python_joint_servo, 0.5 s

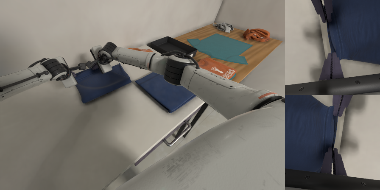R joints 74 11 -76 46 -122 38 117, 792 -61 872, 71 29 -64, 64 10 76, 5. L joints 88 9 -107 57 50 -44 -13, 769 62 874, 76 -6 -64, -65 -10 -76, 2. Torso joints 313. Base. Head -29 49. Camera 139 -38 1279, 58 -32 -75, -48 -88 0
right.servo_j([1.297, 0.200, -1.325, 0.804, -2.135, 0.660, 2.037])
right.gripper.move(0.005)
left.servo_j([1.535, 0.164, -1.872, 0.991, 0.879, -0.767, -0.218])
left.gripper.move(0.002)
torso.move(0.313)
base.move(0.000, 0.000, 0.000)
head.move(-0.499, 0.848)

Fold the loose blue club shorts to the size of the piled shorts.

right.servo_j([1.278, 0.108, -1.308, 0.606, -2.084, 0.545, 1.906])
right.gripper.move(0.006)
left.servo_j([1.488, 0.121, -1.873, 0.870, 0.872, -0.704, -0.257])
left.gripper.move(0.005)
head.move(-0.497, 0.848)
